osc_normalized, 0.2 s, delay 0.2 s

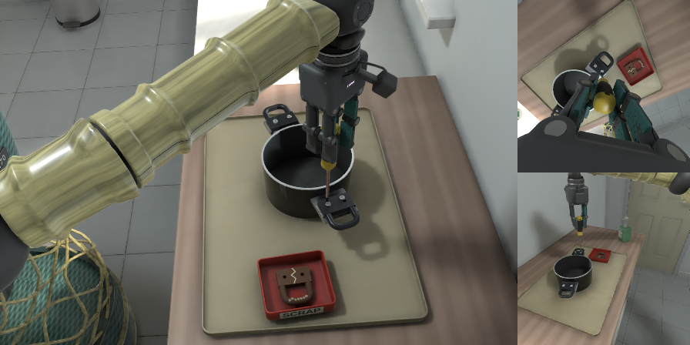R 833 -67 241, 0 0 -100, -59 -81 0, 27. Camera 845 -688 836, -13 67 -73, 99 14 -5

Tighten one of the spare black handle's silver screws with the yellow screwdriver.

[0.012, 0.004, 0.001, -0.010, -0.003, 0.624, 0.69]
